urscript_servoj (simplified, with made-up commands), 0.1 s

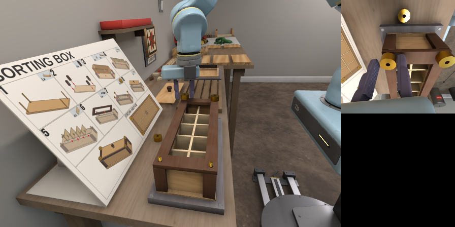R joints 15 37 29 114 -41 41 -79, 519 48 88, 0 0 -100, -98 -20 0, 32. Torso joints 528. Base. Camera 443 574 297, 23 -86 -46, -97 -22 -7
servoj([0.2646, 0.6500, 0.4974, 1.9965, -0.7083, 0.7222, -1.3777])
rq_move(141)
set_torso([0.528])
set_base([0.000, 0.000, 0.0000])

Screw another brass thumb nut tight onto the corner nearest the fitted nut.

servoj([0.3512, 0.6852, 0.6072, 1.9822, -0.8281, 0.7746, -1.7756])
